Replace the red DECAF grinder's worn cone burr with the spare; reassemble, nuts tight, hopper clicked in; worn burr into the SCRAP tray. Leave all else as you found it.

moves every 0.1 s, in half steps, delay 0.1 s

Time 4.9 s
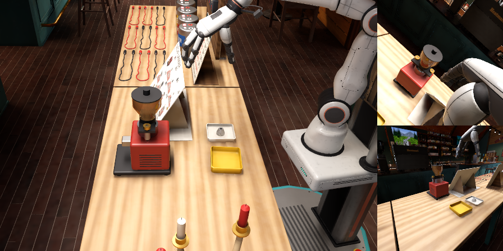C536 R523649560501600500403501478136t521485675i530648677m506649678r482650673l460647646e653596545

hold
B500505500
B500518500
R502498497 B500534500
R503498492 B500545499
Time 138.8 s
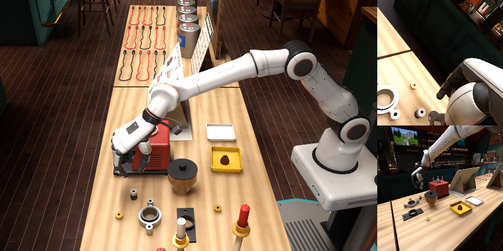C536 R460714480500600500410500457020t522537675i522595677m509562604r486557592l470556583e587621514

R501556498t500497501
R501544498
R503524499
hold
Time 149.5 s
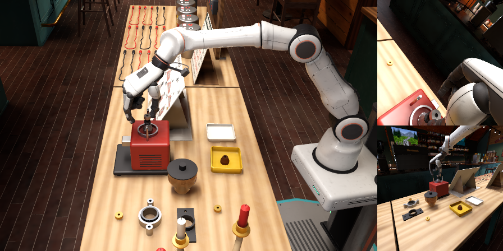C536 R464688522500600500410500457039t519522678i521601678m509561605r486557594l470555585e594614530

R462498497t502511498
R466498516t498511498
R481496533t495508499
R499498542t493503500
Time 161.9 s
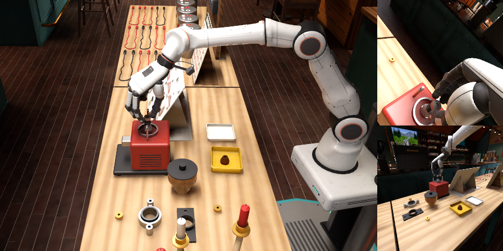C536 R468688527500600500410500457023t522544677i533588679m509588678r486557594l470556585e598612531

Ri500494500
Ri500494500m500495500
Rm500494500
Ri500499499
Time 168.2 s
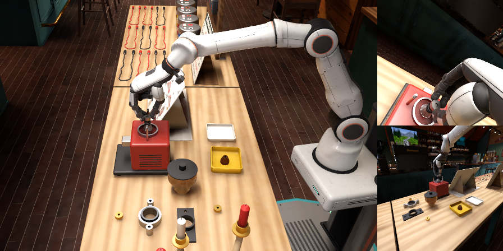C536 R469688528500600499400500509009t516548675i534581677m509575676r486558584l470558576e604607526

R502496494501554498500t512530489m499488494l500501497
R502496494501556498500
R500496496503554499500t517530490r500502498l500501499
R500496496504536500500
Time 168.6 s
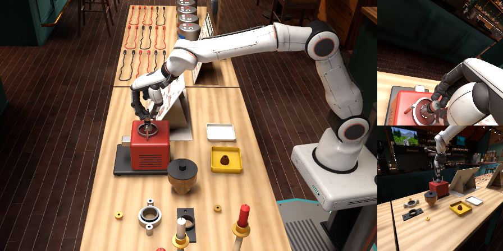C536 R469688528500600499412501547009t511549674i534580677m508577677r486559581l469559573e603608522

Rt520530490r500502499
R500496496500504500500
Rt522530489i496485494m499486493
R503498499500500500500
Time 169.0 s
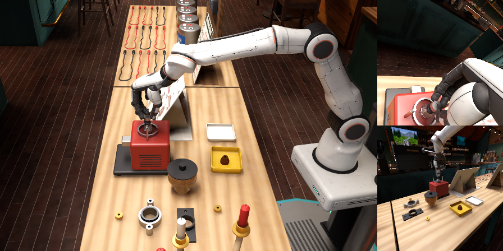C536 R469688528500600500417500556009t511549675i534580677m508577677r486561580l469559572e602609520

hold
Rt523530489i496484494
hold
Rt524530489i496483493m501487494
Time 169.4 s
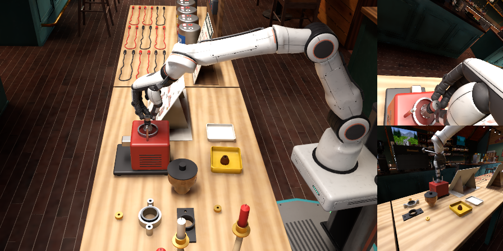C536 R469688528500600500416500555009t512549675i533581678m507576676r486561580l469560572e602609521

Rt517526491i497485494m500489495
Rt509511498i499493498m500495498
R499496497t499500500i499500500m499500500
Rt500499500i499501500m500501500
Rt501499500i499502500m499502500
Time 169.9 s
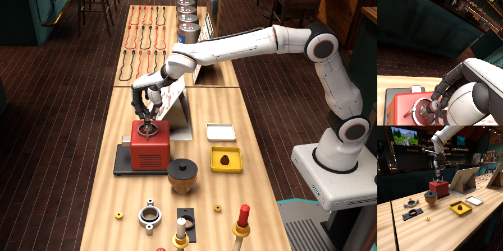C536 R469688528500600500417500555010t512547675i534581678m507576677r486561580l469560572e602609521

Rt502499500i500502500m499503500
R503496499t502497500i500505500m500505500r500500501l500500501
R503478499t507490501i500511500m501516500r500497504l500500504
R502456497t509497501i500502500m502507501r500497509l501497507
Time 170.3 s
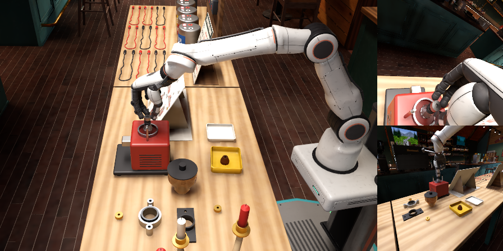C536 R469688528500600500417500556017t512544675i533585678m507580677r486561580l469560572e602609520

R505452477500494500500t507495501i500505500m501508501l501498504
R507464452500488500500t503494500i500507500m501508500r500499504l502496505
R509480425500482500500t501488500i500514500m500515500r500500503l501498504
R512492406500476500500t501484500i501517500m501518500r500500503l501499506
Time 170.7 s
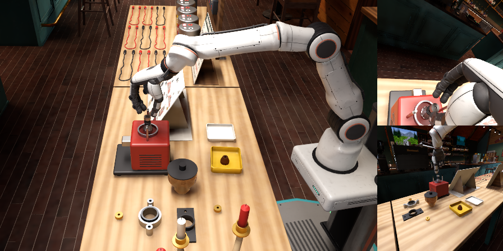C536 R469680522500600500415500552033t520538676i533593678m508592678r486557588l469557579e603608519

R513502397501472498500t501482500i500517500m500518500r500500503l500500503
R512508399500472500500t501485500i500515500m500515500r500500503l500500502
R510526405499476502500t500492500m500509500r500500503
R512546413498478499500
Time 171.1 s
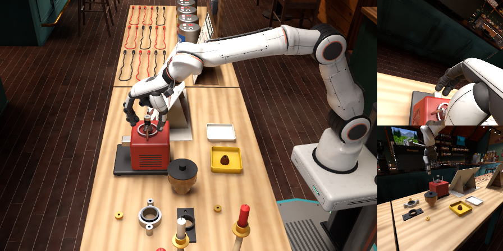C536 R471680501500600501406500534075t521518676i533614678m509614678r486557592l470555584e605607515

R512562418498480499500
R509568423497480501500
R509572425497480501500
R510574428497480501500
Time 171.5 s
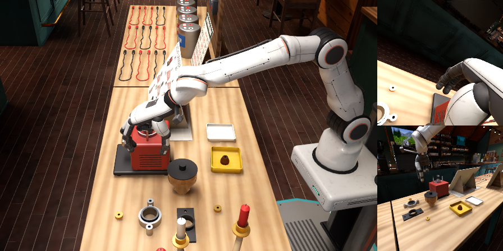C536 R473692482500600501402500519082t521515676i533618678m509618678r486557594l470555584e604609510

R509578433497482501500
R508582439497486501500
R506584442497486501500
R505586447499486502500
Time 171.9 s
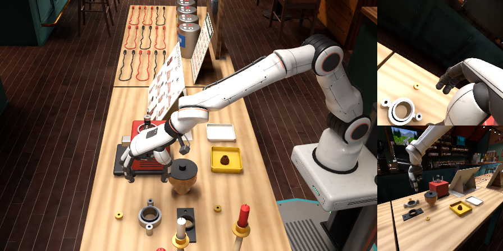C536 R475709467501600501400501505082t521515676i533618678m509618678r486557594l470555584e600612505

R506572457499488502500
R505552470497492501500
R502528485
hold
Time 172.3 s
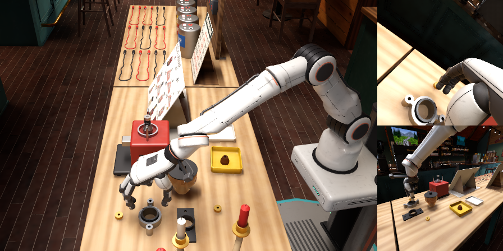C536 R476725457501600501400501496082t521515676i533618678m509618678r486557594l470555584e595617500

R502498501499500502500
hold
hold
hold
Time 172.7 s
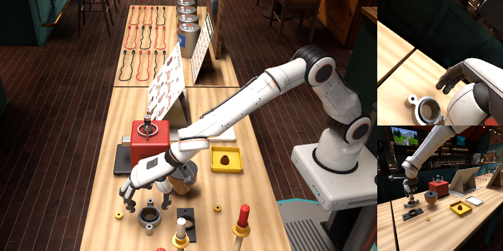C536 R476726456500600501400500496082t521515676i533618678m509618678r486557594l470555584e595618500

hold
R501500503
hold
R501498503
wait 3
R506522502
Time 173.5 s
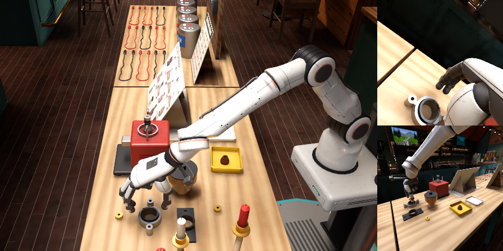C536 R475726456500600501400500496082t521515676i533618678m509618678r486557594l470555584e594618500

R509546501t501504500i500497500m500497500
R506556502t501510500i500492500m500492500
R502546501t500513500i500488500m500488500
R502528501t500511500i500488500m500488500
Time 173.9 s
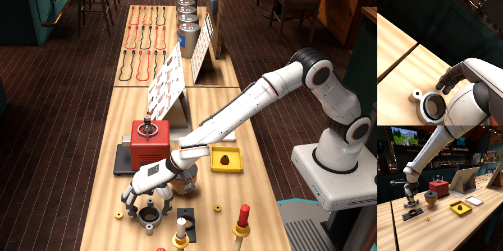C536 R476734456500600501400500496075t521518676i533615678m509615678r486557594l470555584e592620499

R502510501t500506500i500499500m500499500r500500499
Rt502508499m500501499r500500497l501501498
Rt502510499i499500499m500501499r500500496l501501497
Rt502512499i499494499m500495499r500500496l501501497
